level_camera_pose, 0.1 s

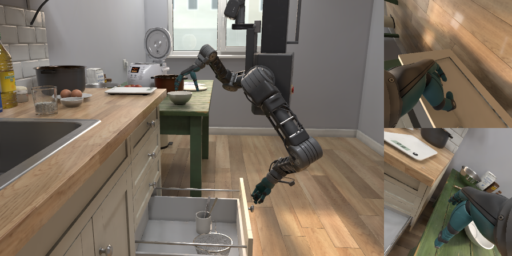R -27 253 1841, -5 100 -5, -99 -4 15, 96, tips 15 -12 123, 21 106 124, 4 106 125, -13 107 122. L 312 774 1514, -57 65 -50, 18 -50 -85, 19, tips 17 -23 106, 17 -71 107, 7 -44 74, -10 -40 66. Base. Camera 967, 0 25 97, 100 0 0
R493563710495600495401496515096t500500500i500500500m500500500r500500500 L578693628443565450518450415019t500500500i500500500m500500500r500500500 B500500500

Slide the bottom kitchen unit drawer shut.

L575693629444566450518450415020
